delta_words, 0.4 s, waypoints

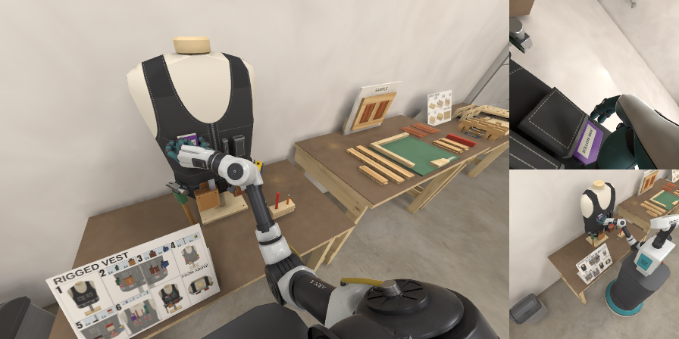R -217 285 479, -43 -14 89, -90 1 -44, 72, tips 15 3 124, 24 90 126, 7 90 125, -10 41 65, -22 40 57. Base. Head -25 39. Camera 802, 0 64 77, 100 0 0

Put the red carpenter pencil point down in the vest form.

R right 18 down 5 near 39 tipaway 0 open 1t500500500i500500500m500500500r500500500l500500502 B500500500 E499500
